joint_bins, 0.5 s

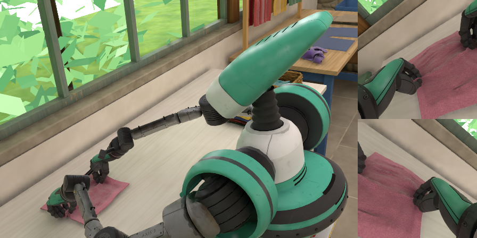R joints 88 15 -102 53 63 -39 56, 706 -49 19, 4 14 -99, 100 3 5, 0, tips 16 44 122, 19 59 126, 4 59 126, -12 52 122, -27 54 110. L joints 60 27 -55 71 33 -54 44, 683 132 16, 9 -14 -99, -100 -3 -9, 0, tips 18 -44 120, 21 -59 124, 4 -59 123, -12 -59 121, -27 -61 109. Torso joints 238. Base. Camera -261 801 880, 51 -73 -45, -84 -54 -7

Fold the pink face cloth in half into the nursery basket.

128 128 128 128 128 128 128 0 128 128 128 128 128 128 128 128 128 128 128 128 128 128 128 129 127 128 125 128 129 127 0 129 124 127 129 132 127 128 131 128 128 130 128 128 131 128 128 128 128 128
